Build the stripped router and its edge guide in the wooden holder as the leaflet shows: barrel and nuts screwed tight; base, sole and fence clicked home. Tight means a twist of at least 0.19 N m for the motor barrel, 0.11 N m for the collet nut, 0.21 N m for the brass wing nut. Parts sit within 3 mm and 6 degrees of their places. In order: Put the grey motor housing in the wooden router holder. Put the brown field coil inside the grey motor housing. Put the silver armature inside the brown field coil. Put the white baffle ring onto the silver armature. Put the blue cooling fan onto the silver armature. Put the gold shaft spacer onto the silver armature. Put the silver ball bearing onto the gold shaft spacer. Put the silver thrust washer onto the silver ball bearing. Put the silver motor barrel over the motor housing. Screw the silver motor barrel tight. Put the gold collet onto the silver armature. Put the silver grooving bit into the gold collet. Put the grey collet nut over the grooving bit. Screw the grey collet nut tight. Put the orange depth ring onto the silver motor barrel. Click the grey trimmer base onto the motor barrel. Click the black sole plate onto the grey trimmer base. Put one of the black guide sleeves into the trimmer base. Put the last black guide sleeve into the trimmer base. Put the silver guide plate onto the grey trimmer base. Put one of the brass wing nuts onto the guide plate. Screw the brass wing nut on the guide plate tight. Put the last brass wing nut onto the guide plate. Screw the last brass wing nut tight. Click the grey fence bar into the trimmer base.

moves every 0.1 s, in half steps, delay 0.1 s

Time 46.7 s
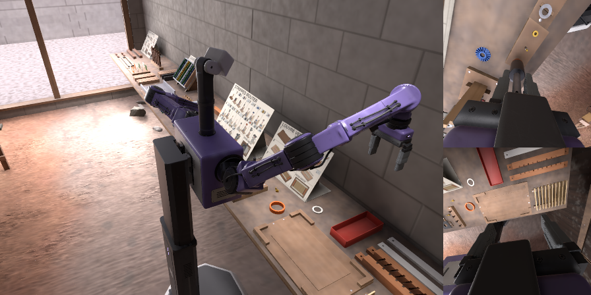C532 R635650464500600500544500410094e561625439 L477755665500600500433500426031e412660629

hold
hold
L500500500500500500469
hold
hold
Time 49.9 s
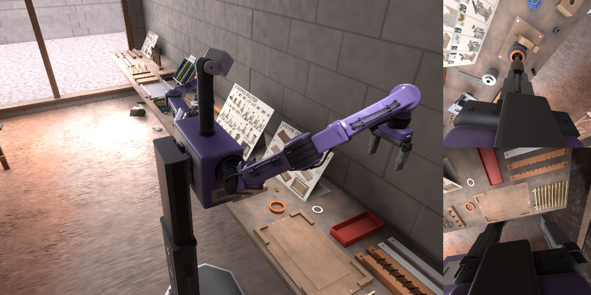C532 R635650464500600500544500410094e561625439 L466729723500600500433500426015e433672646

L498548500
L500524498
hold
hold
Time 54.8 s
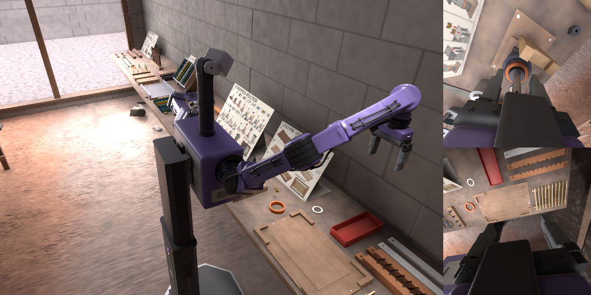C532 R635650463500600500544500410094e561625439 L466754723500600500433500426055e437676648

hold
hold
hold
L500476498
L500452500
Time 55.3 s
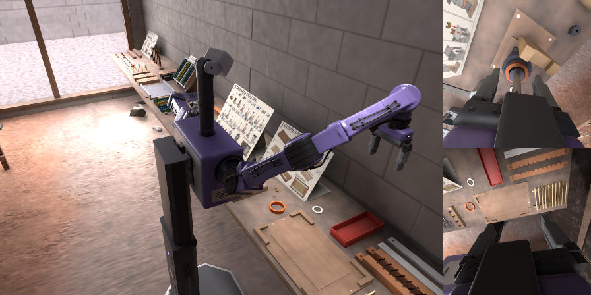C532 R635650464500600500544500410094e561625439 L466754723500600500433500426069e437676648

L500420500
L500398500
L500384500
L500382500
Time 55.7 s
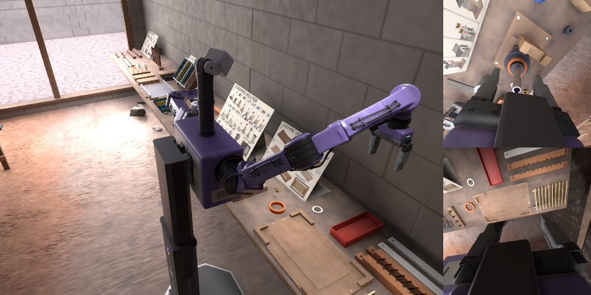C532 R635650464500600500544500410094e561625439 L466745723500600500433500426069e434674647

L500394500
L500414500
L500444500
hold
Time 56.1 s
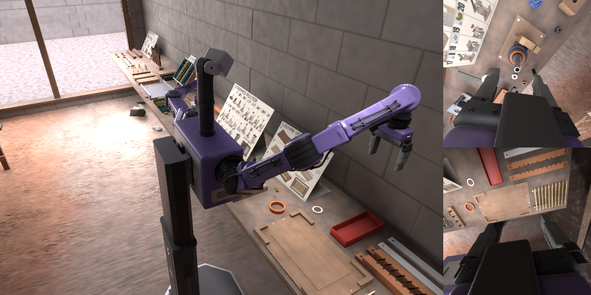C532 R635650463500600500544500410094e561625439 L466727723500600501433501426069e433672646

hold
hold
hold
L499484482
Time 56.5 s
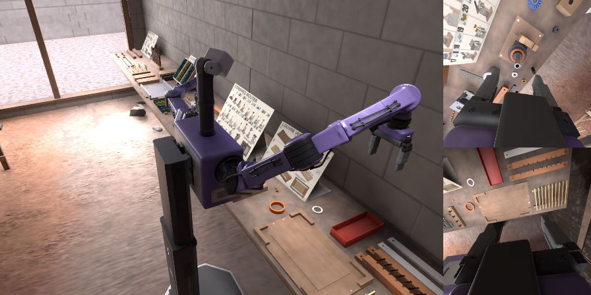C532 R635650464500600500544500410094e561625439 L466724723500600500433500426069e433672646

L499468462e463476479
L499448436e443460466
L498434415
L499424403
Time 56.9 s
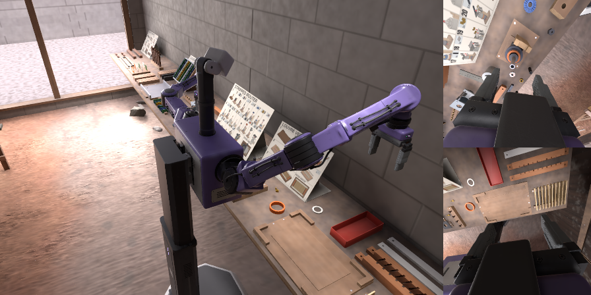C532 R635650464500600500544500410094e561625439 L466719717500600501433500426069e428669643

L498422401
L500430411
L500442427
L499462452
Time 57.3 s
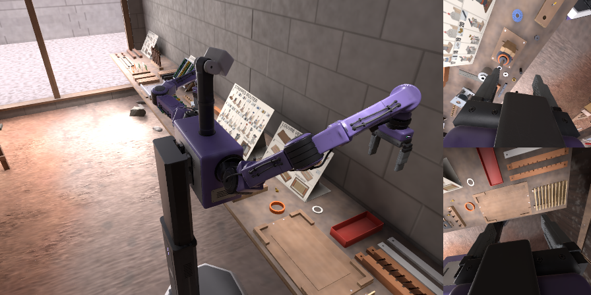C532 R635650463500600500544500410094e561625439 L466708704500600501433501426069e418662635

hold
hold
hold
hold
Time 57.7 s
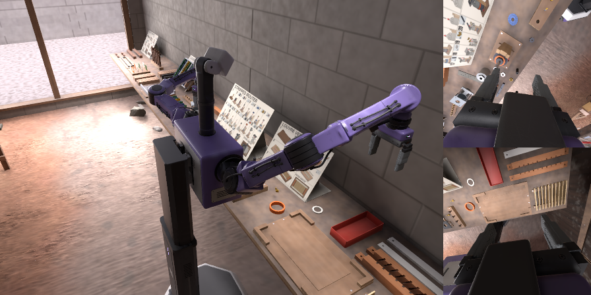C532 R635650463500600500544500410094e561625439 L466704698500600501433500426069e415660632

hold
B500500499
B500500492
B500500478
R500500498 L502500500 B500500461
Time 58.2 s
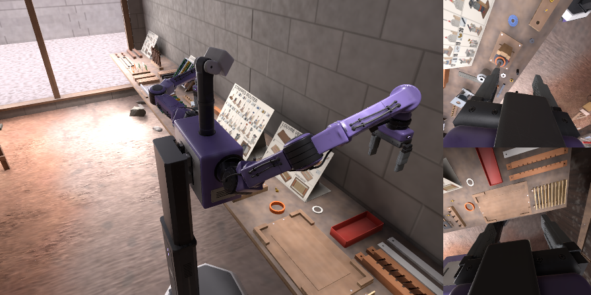C532 R634650461500600500542500409094e560625438 L468704699500600500432500427069e416660632

L506498497 B500500447
R501502492 B500500437
L504498497500502500500 B500500430
L502500498 B500500428
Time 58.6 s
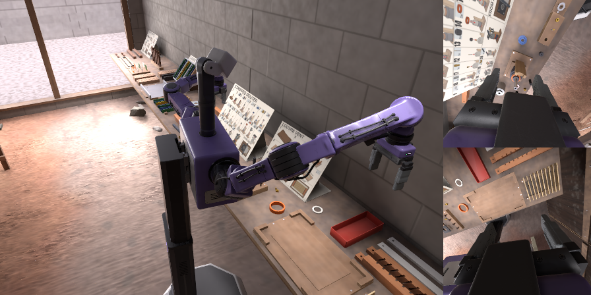C532 R625650440500600500530500405094e548625427 L493704698500600500423500437069e433660640

B500500429
B500500435
B500500445
B500500458
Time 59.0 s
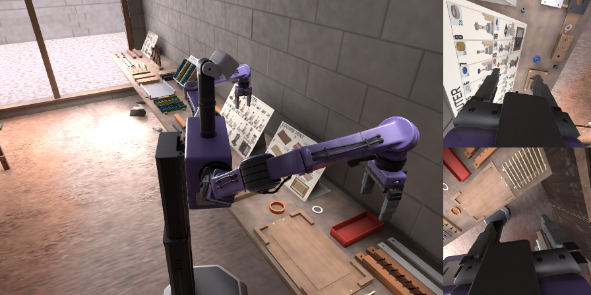C532 R604650407500600500507500400094e528625413 L534704688500600500410500457069e459660646

L498500502 B500500473
R501498504 L497500505 B500500488
R503498506 L495500505500498500500
hold
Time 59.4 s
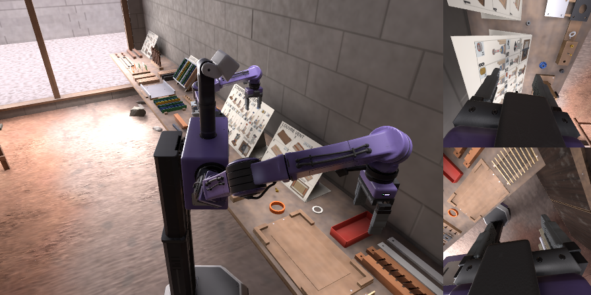C532 R596650399500600500500500400094e518625409 L545703684500600500407500463069e471660647

hold
hold
hold
hold
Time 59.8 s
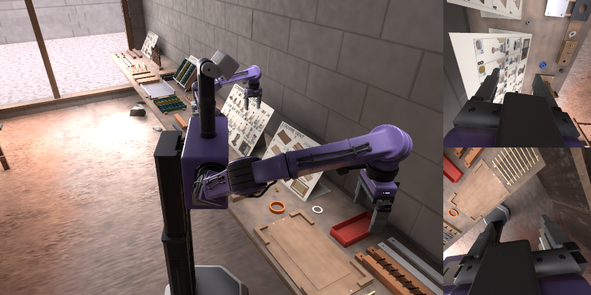C532 R597650399500600500501500400094e519625409 L545704684500600500407500462069e470660647

hold
R498500502
hold
L500500500
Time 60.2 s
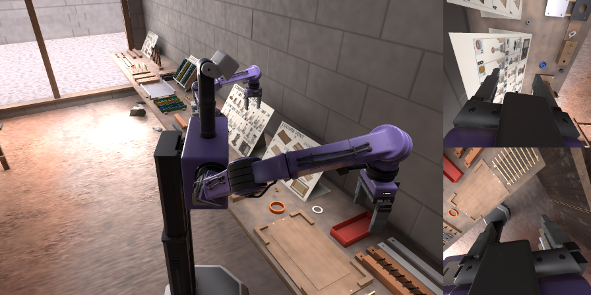C532 R597650400500600500501500400094e519625409 L545704685500600500407500462069e470660647

hold
hold
L511506480
L526514458
L546526427500502500500
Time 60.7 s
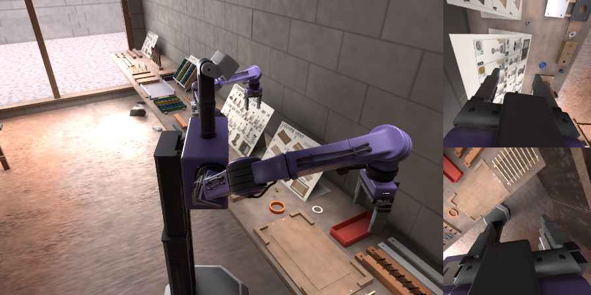C532 R597650400500600500501500400094e519625409 L545704683500600500407500462069e470660647

L563534402
L573540385
L578542378500502500500
L577542374
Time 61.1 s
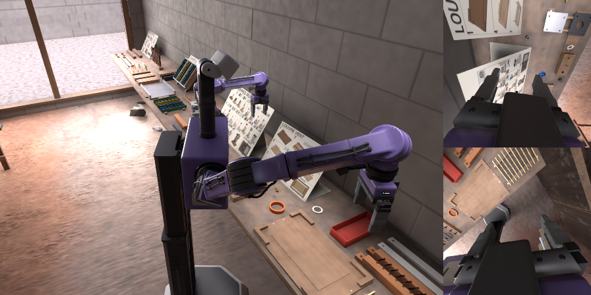C532 R597650400500600500501500400094e519625409 L555709668500600500407500463069e473661647

L577542374
L577544372498502498500
L577544372
L577544372498504498500
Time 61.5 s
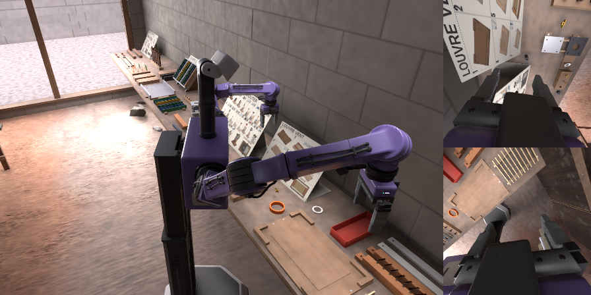C532 R597650400500600500501500400094e519625409 L565715651500600500407500463069e482664650

L577542372
L577544372
L577542372500502500500
L577542372
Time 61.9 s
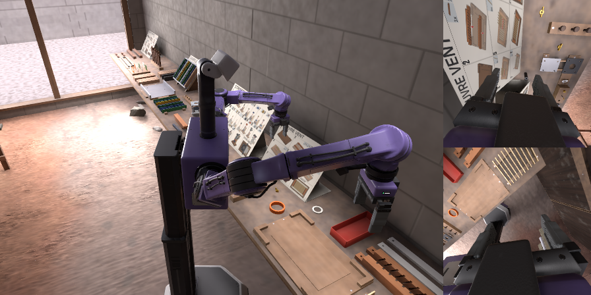C532 R597650400500600500501500400094e519625409 L579723628500600500406500465069e496672651

L577540370
L576536368500502498500
L576532366
L576524366500504498500e617548439
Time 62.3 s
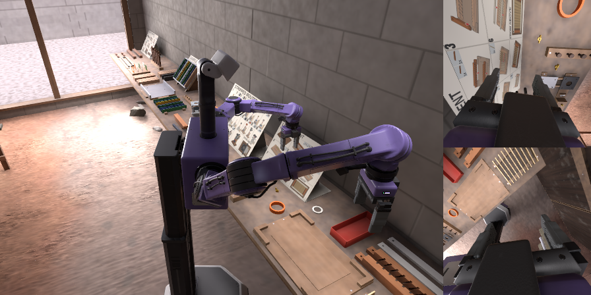C532 R597650400500600500501500400094e519625409 L591729608499600500406499466069e515682647

L576522366e615542429
L574528366e610540420
L572538369e601538413
L571550371500502498500e592538406
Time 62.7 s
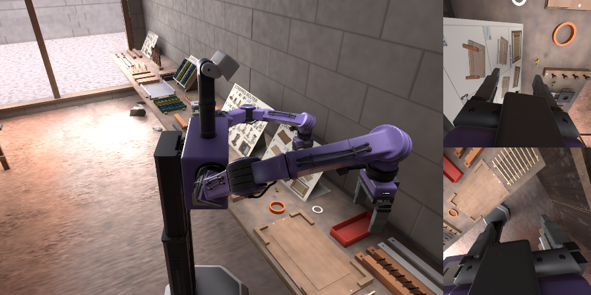C532 R597650400500600500501500400094e519625409 L603733587499600500406499467069e533689637

L567560375e581540402
L566568378500502498500e574540395
L564576382500502498500e564540392
L560590393e551542392
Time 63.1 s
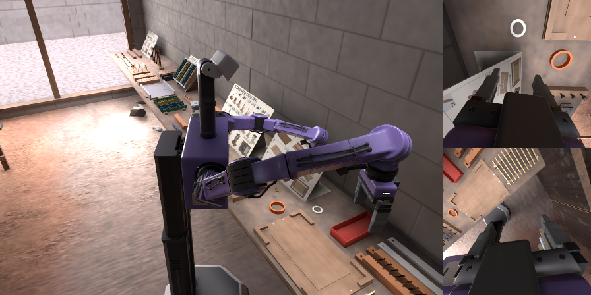C532 R597650400500600500501500400094e518625409 L614743567499600500405499468069e547695621

L552606408500502498500e536546396
L537622432500502498500e520550412
L524630454e506550430
L513620478e497544452
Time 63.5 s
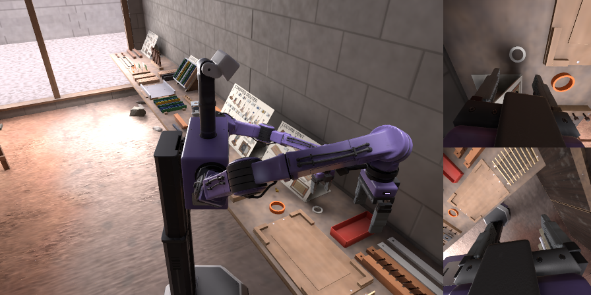C532 R597650399500600500501500400094e519625409 L621759552499600500405499469069e554701604

L505596493e494534471
L502562500
hold
hold
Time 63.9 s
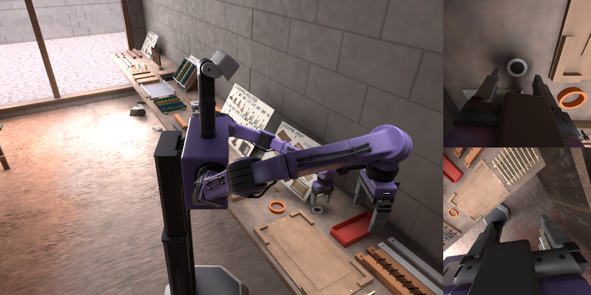C532 R597650400500600500501500400094e519625409 L623773550500600500405500469069e554707598

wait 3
L500500502
hold
L501500504
hold
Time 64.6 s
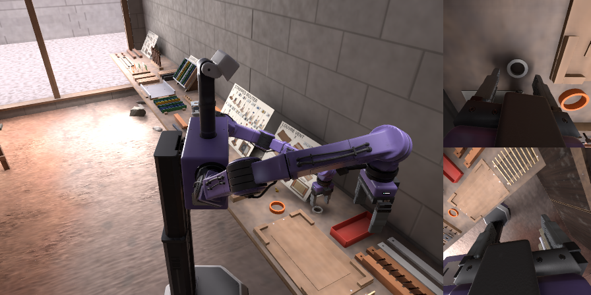C532 R597650400500600500501500400094e519625409 L623774550500600500405500469069e554708598

hold
hold
L498514500
L498528500
L496546501
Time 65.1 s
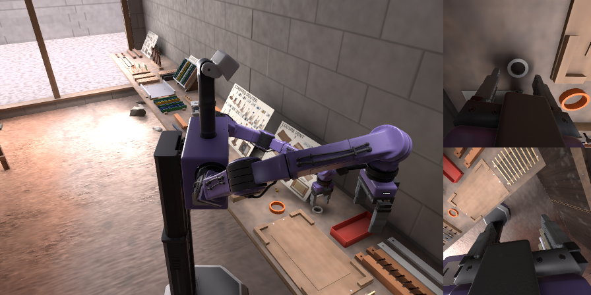C532 R597650400500600500501500400094e519625409 L623775551500600500405500469069e554708598

L498554500
L498552500e493520481
L498544500
L498530500
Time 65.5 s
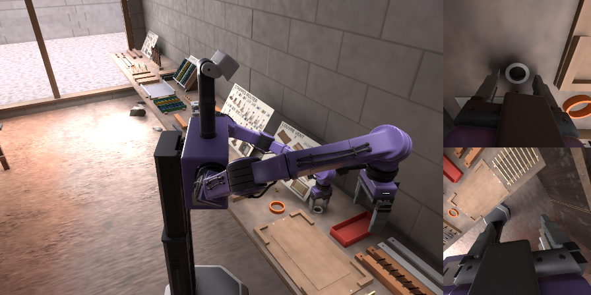C532 R597650400500600500501500400094e519625409 L622782551500600500405500469069e553710595

hold
hold
hold
hold
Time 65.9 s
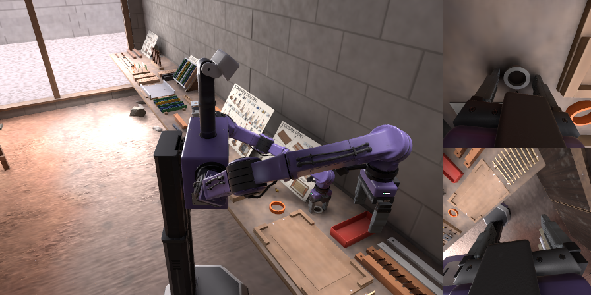C532 R597650400500600500501500400094e518625409 L622786551500600500405500469069e553711594

L500500500500500500460
L500500500500500500460
L500500500500500500460
L500498500500500500490
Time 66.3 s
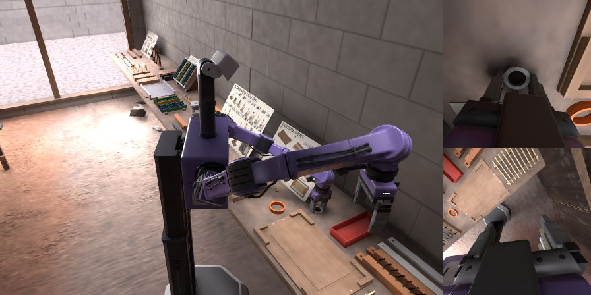C532 R597650400500600500501500400094e518625409 L622786551500600500405500469051e553711594

L500498500500500500490
L500498500500500500490
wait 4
L500478500
L500452500
L500424502
L498406502e506472531
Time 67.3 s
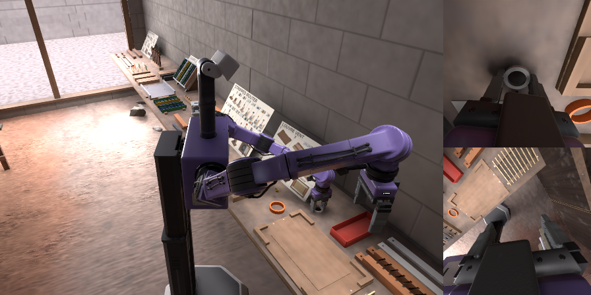C532 R597650400500600500501500400094e518625409 L622783551500600500405500469051e553710595

L495394509e505470536
L492386517e504466542
L487384534e498462555
L479384553e491458566
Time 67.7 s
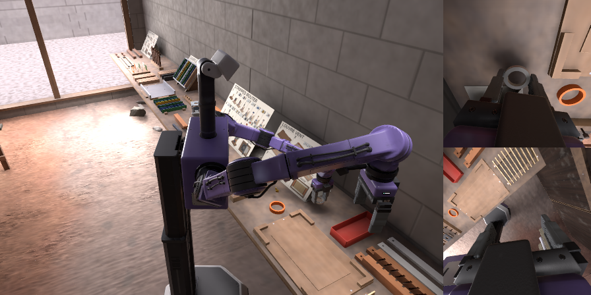C532 R597650400500600500501500400094e519625409 L622768552501600500405501469051e554706601

L470388573e479458580
L462396590e468456589
L453412608e453460597
L444432621e440464601
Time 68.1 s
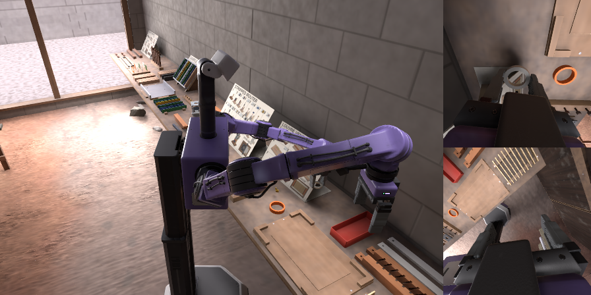C532 R597650400500600500501500400094e519625409 L618750561501600500405501469051e551699613

L437456628e425470601
L432476633e413478597
L428488635
L426490636
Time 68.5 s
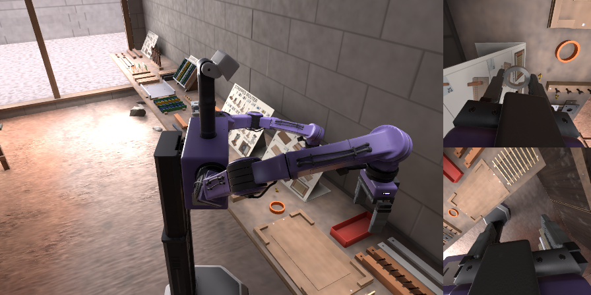C532 R597650400500600500501500400094e519625409 L609741581501600500405501469051e540694629

L424490634
L422488632
L417486631e385452561
L415486629
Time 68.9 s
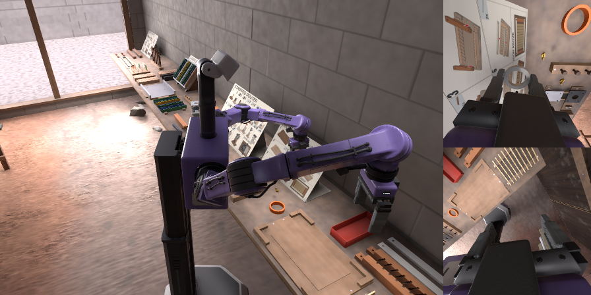C532 R597650400500600500501500400094e519625409 L598740602501600500405501469051e524689642

L413484627
L413484625
L410484624
L408484620
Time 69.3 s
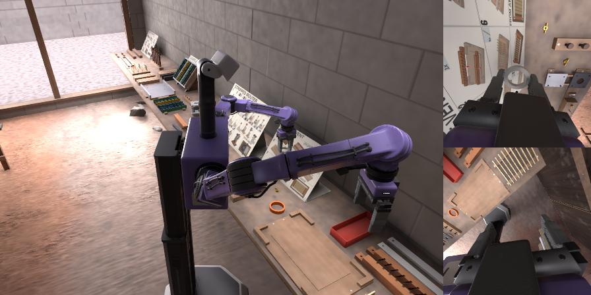C532 R597650400500600500501500400094e519625409 L585738622501600500405501469051e505679650

L406484618
L403484617e397420488
L401484615e402426481
L399486613
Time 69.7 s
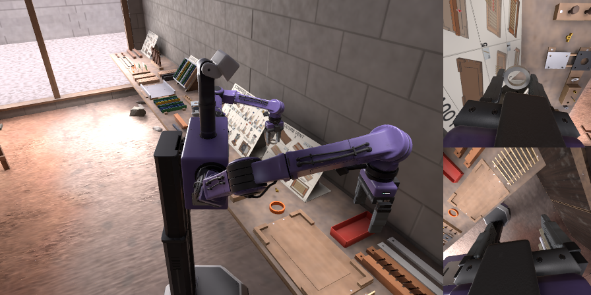C532 R597650400500600500501500400094e519625409 L570735641500600500405500469051e487667651

L396484611
L396484609
L392486608500500502500
L390486606
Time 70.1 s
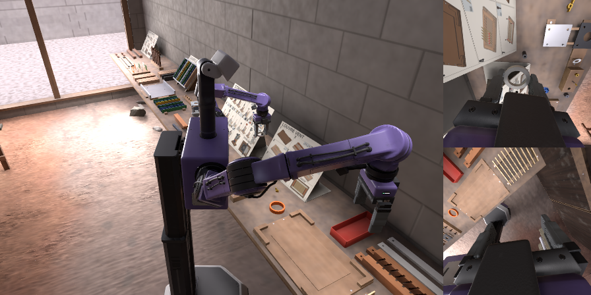C532 R597650400500600500501500400094e519625409 L554733659501600500405500469051e473658647

L389486604
L387486601
L385484599
L382484597
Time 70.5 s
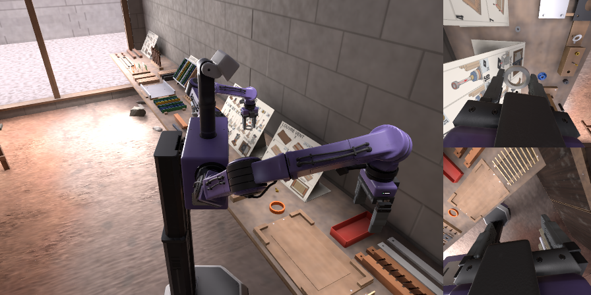C532 R597650400500600500501500400094e519625409 L537731676500600500405500469051e463655642

L380484594
L380486592
L377486588
L377486588
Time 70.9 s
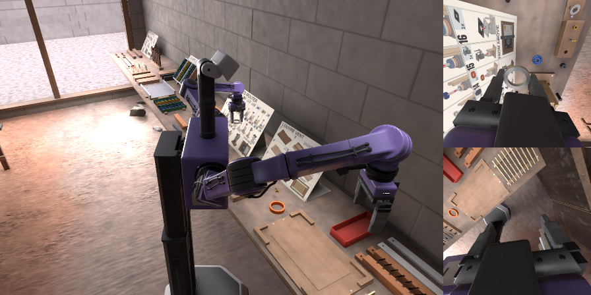C532 R597650400500600500501500400094e519625409 L519728691500600500405500469051e456655638

L374486584
L372486583
L370486579
L369484575
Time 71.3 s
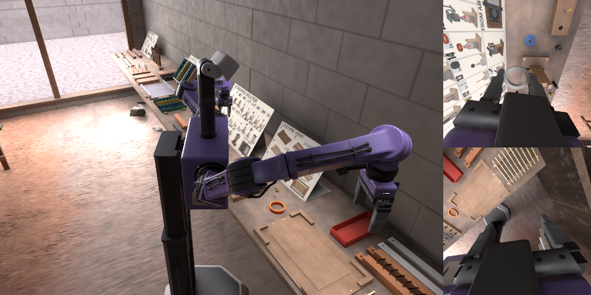C532 R597650400500600500501500400094e519625409 L499726705500600500405500469051e452657637

L369484573
L371490571
L382516563
L402548552
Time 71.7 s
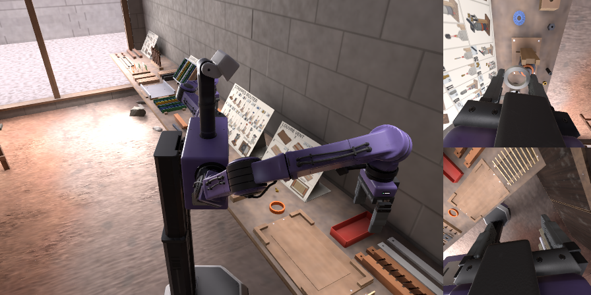C532 R597650400500600500501500400094e519625409 L481724715500600500405500469051e452660638

L436582533
L466604519
L489608508
L498602502
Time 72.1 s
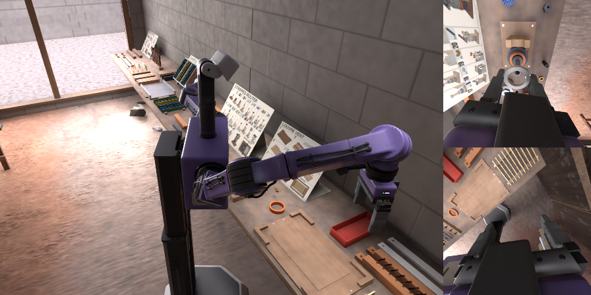C532 R596650400500600500501500400094e519625409 L466734723500600500405500469051e455668641

L502588500
L502574500500500500500
L500550500
hold
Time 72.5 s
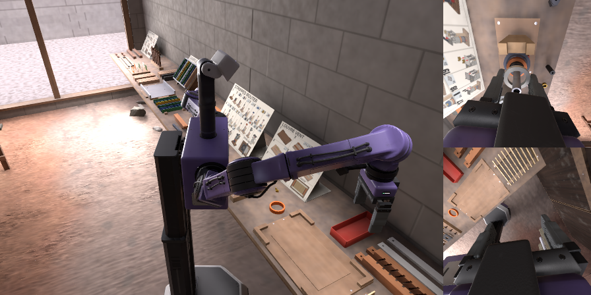C532 R597650400500600500501500400094e519625409 L466749724500600500405500469051e457674642

L500510500
hold
hold
hold
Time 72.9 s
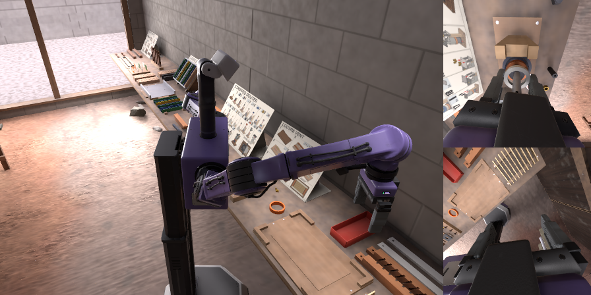C532 R597650400500600500501500400094e519625409 L466753724500600500405500469051e458676643

hold
hold
L500500498
hold
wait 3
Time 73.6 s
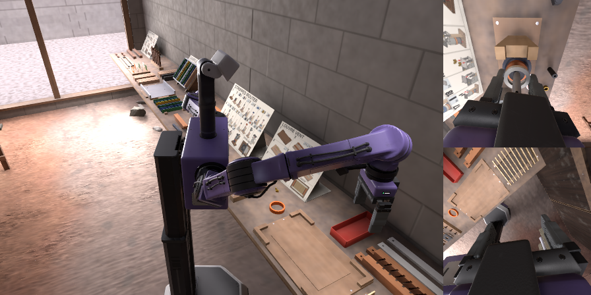C532 R597650400500600500501500400094e519625409 L466753723500600500405500469051e458676643

L500504500
L500510500
L500512500
L500510500
L500508500
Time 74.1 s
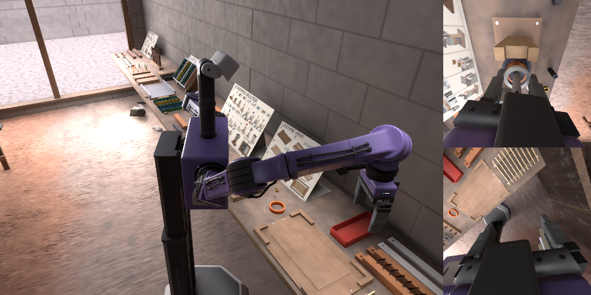C532 R597650400500600500501500400094e519625409 L466754723500600500405500469051e458676643

L500508500
L500510500
L500512500
L500512500
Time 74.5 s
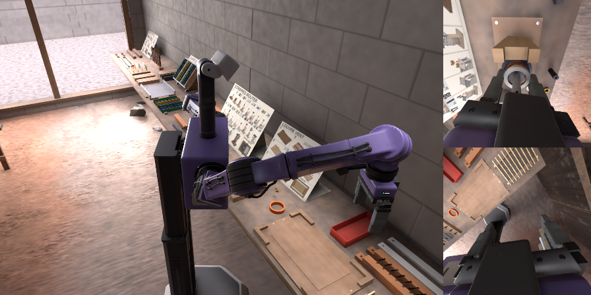C532 R597650400500600500501500400094e519625409 L466755723500600500405500469051e458677643

L500510500
L500508500
L500508500
hold
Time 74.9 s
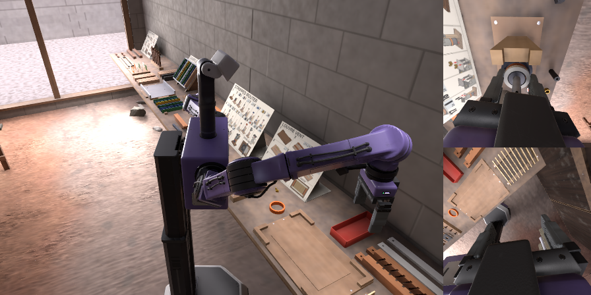C532 R597650400500600500501500400094e519625409 L466757723500600500405500469051e459678643

hold
L500504500500500500500
hold
hold
L500500500
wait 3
